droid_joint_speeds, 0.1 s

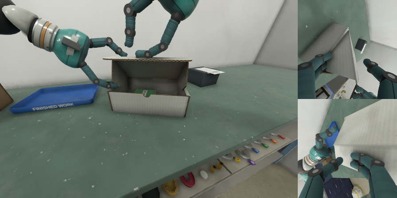R joints 75 45 -46 108 -93 70 -4, 452 27 1052, 14 63 -76, -16 -75 -64, 17, tips 0 -19 146, 12 16 146, -12 14 145. L joints 50 62 -40 108 -89 40 -5, 519 101 988, 40 -76 -52, 47 -32 82, 81, tips 0 48 146, 12 -46 147, -12 -54 147. Torso joints 481. Base. Head 0 30. Camera 198 0 1061, 87 0 -50, 0 -100 0

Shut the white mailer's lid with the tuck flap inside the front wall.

[-0.10, -0.03, -0.16, 0.06, -0.33, -0.08, 0.27, 0.84, 0.000, 0.000, 0.000, 0.000, 0.000, 0.000, 0.000, 0.010, 0.011, -0.01, 0.00, 0.01, -0.01, 0.02, 0.00, -0.02, 0.32, 0.000, 0.000, 0.000, 0.000, 0.000, 0.000, 0.000, 0.016, -0.001, -0.001, 0.000, 0.000, 0.00, 0.00, 0.00]
